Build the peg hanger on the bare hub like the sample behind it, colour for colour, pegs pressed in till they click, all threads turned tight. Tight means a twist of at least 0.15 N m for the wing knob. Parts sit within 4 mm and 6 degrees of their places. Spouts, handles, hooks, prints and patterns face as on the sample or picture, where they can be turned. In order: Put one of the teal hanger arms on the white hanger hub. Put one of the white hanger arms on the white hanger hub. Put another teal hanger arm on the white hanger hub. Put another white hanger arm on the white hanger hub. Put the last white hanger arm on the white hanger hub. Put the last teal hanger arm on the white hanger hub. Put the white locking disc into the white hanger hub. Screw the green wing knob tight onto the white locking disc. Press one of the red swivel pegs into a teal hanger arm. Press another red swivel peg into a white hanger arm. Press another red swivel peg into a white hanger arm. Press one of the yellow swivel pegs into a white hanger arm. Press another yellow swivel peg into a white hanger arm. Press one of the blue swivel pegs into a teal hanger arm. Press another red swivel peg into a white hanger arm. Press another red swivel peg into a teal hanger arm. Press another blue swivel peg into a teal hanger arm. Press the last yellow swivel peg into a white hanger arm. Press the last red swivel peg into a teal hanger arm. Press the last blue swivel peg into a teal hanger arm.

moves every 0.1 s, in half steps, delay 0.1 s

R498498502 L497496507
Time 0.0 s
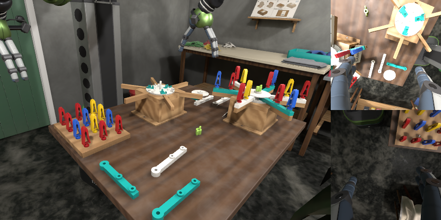C525 R390540393500600500584500446126t500425646i512574647m488574647e414476470 L534529457500600500416500554126t500575645i512426647m488426647e514433516

B500498500
B501492501
B503484503
L496498501 B504475504
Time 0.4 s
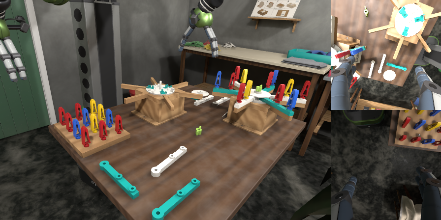C525 R390539392500600500584500446126t500425646i512574647m488574647e413476468 L534528456500600500416500554126t500575645i512426647m488426647e513433515

B505467505
B507460506
R498502498 B508455507
B509450508
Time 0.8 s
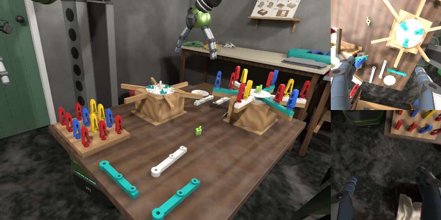C525 R386540377500600500585500447126t500425646i512574647m488574647e409476456 L529529444500600500415500553126t500575645i512426647m488426647e509433504

B509446509
B510443509
B510441509
B510440509
